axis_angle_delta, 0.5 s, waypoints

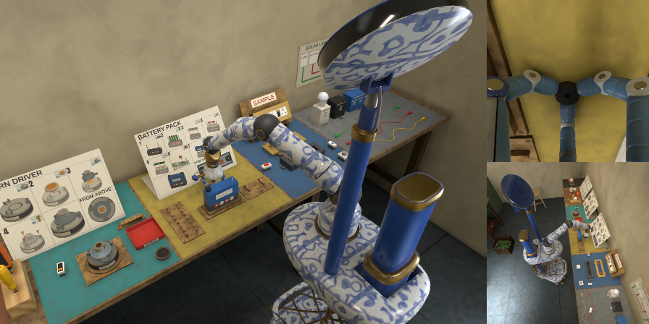R 593 204 2, 1 1 -100, 86 -50 0, 21, tips 0 -20 132, 16 10 132, -15 9 132. Base. Camera -491 800 1138, 64 -45 -62, -57 -82 0

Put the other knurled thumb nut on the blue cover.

position: 0.0 0.0 1.8; rotation: 0.18 -0.98 0.06 0.1; gripper: 0.7; thumb: 0.0 0.4 -0.2; index: -0.6 -0.4 -0.4; middle: 0.5 -0.2 -0.3
base: 0.0 0.0 0.0
